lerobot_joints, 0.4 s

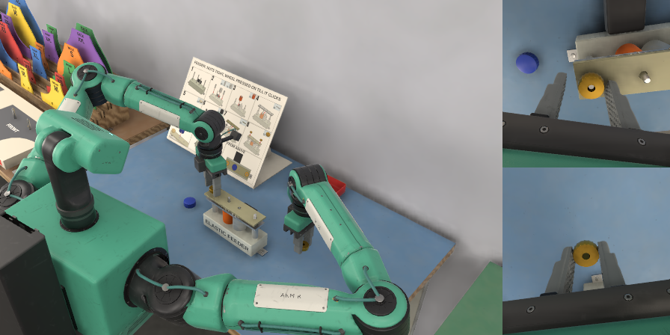R joints 120 71 -107 125 -76 94 -28, 441 -342 978, 0 0 -100, -99 17 0, 28. L joints 115 18 -102 104 112 -80 54, 497 -9 983, 0 -1 -100, -46 -89 1, 46. Torso joints 525. Base. Camera -426 -755 1924, 67 44 -59, 55 -83 0
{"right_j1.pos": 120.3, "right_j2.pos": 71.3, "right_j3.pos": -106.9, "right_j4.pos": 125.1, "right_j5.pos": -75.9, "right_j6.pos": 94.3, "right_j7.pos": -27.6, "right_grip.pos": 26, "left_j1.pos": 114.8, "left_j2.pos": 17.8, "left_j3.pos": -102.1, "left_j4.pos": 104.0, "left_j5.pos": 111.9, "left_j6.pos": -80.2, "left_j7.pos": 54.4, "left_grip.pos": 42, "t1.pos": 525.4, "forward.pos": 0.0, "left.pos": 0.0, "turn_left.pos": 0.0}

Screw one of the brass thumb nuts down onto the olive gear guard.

{"right_j1.pos": 120.3, "right_j2.pos": 71.4, "right_j3.pos": -106.9, "right_j4.pos": 125.0, "right_j5.pos": -75.9, "right_j6.pos": 94.3, "right_j7.pos": -27.7, "right_grip.pos": 0, "left_j1.pos": 114.7, "left_j2.pos": 17.2, "left_j3.pos": -101.9, "left_j4.pos": 103.8, "left_j5.pos": 112.1, "left_j6.pos": -80.3, "left_j7.pos": 54.5, "left_grip.pos": 42, "t1.pos": 525.4, "forward.pos": 0.0, "left.pos": 0.0, "turn_left.pos": 0.0}
